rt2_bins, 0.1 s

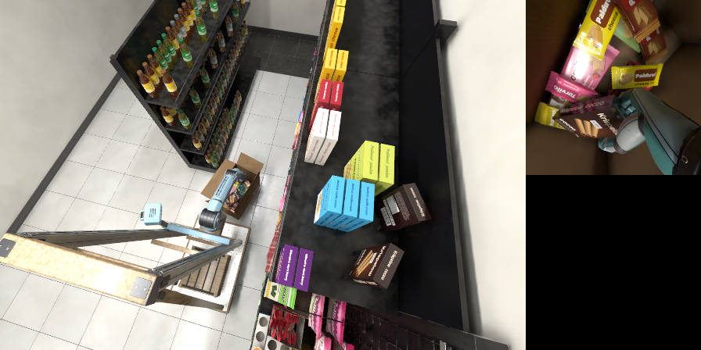R 679 -47 175, -87 25 -42, 34 -30 -89, 62, tips 15 9 125, 21 85 126, 4 85 126, -13 86 122, -27 86 109. Camera 47 -499 2352, 38 10 -92, 24 -97 -1

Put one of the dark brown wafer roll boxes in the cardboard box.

0 133 124 130 128 128 128 86 128 128 128 128 128 128 128 128 128 128 128 128 128 130 128
